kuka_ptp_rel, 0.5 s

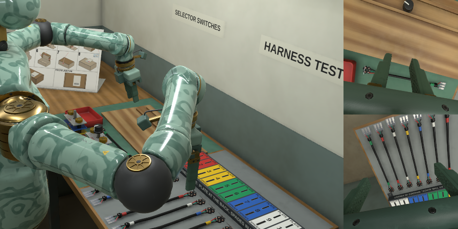R joints 102 72 -80 124 145 -127 98, 381 -321 234, 0 0 -100, 0 100 0, 110. L joints 100 53 -95 98 108 -93 -102, 553 295 157, 25 2 -97, 7 -100 0, 32. Torso joints 333. Base. Camera -77 -1044 764, 47 78 -41, 87 -49 6

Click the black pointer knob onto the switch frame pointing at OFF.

R: PTP_REL {A1 -0.10, A2 0.02, A3 0.01, A4 0.03, A5 -0.12, A6 0.09, A7 -0.06}
L: PTP_REL {A1 -10.39, A2 -9.80, A3 1.92, A4 -21.78, A5 -13.43, A6 18.45, A7 -19.07}
